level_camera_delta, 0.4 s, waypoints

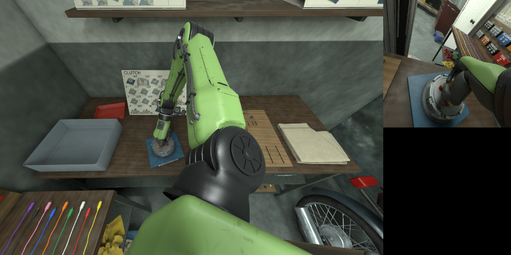R -140 594 361, 0 100 -2, -40 -1 -92, 1, tips 19 35 106, 18 56 109, 7 45 69, -10 42 61. Base. Head -66 52. Camera 690, 0 79 61, 100 0 0

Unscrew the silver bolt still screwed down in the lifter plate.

R500500500500500500499t496507497i503493497m500500500r500500500
